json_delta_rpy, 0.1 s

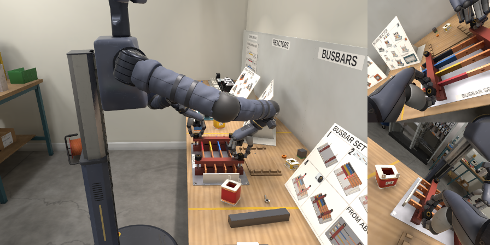R 483 -232 941, -1 0 -100, -96 27 1, 23, tips 15 27 124, 24 64 126, 6 66 125, -10 40 65, -22 39 59. L 365 25 943, 0 0 -100, -100 1 0, 24, tips 16 -28 125, 24 -67 126, 7 -67 126, -10 -40 66, -21 -39 60. Base. Camera 22 -1133 1464, 22 91 -36, 97 -24 -1

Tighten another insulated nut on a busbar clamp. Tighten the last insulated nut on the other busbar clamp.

{"right": {"position": {"x": 0.3, "y": 0.3, "z": -0.2}, "rotation": {"roll": -0.2, "pitch": -0.1, "yaw": -8.6}, "grip": 0.07, "thumb": {"thumb_x": 0.0, "thumb_y": -1.4, "thumb_z": 0.5}, "ring": {"ring_x": 0.0, "ring_y": 0.0, "ring_z": -1.6}}, "left": {"rotation": {"roll": 0.0, "pitch": 0.0, "yaw": -8.5}, "grip": 0.07, "thumb": {"thumb_x": 0.6, "thumb_y": -3.8, "thumb_z": -1.4}, "index": {"index_x": 0.0, "index_y": 1.6, "index_z": -1.0}, "middle": {"middle_x": -0.3, "middle_y": 1.6, "middle_z": -1.0}}}
